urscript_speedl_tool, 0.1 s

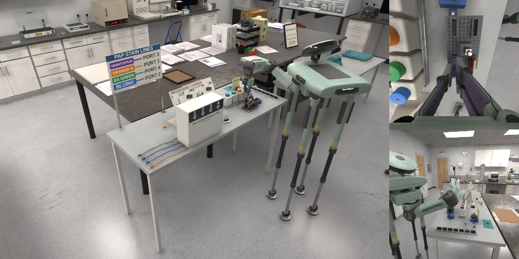R 415 1001 2023, 1 100 -1, 67 -2 -74, 5. Base. Camera 2023, 0 55 83, 100 1 0

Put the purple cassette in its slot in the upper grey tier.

speedl(in_tool([-0.004, 0.003, 0.016, 0.02, 0.03, -0.05]), a=5)
rq_move(255)
set_base([0.000, 0.000, 0.00])
